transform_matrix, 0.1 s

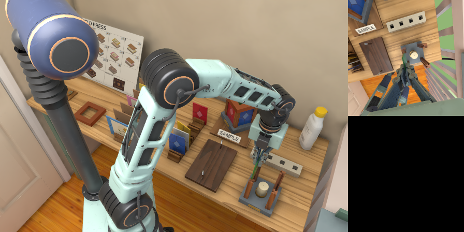R 464 131 1035, 1 0 -100, 75 -66 1, 3. Base. Camera 117 -354 1846, 9 67 -73, 98 -17 -3
matrix: 0.656 0.755 0.007 0.464 0.755 -0.656 0.000 0.131 0.005 0.006 -1.000 1.035; gripper: 0.003
base: 0.000 0.000 0.000

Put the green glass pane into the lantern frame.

matrix: 0.656 0.755 0.010 0.465 0.755 -0.656 0.001 0.131 0.007 0.007 -1.000 1.008; gripper: 0.000
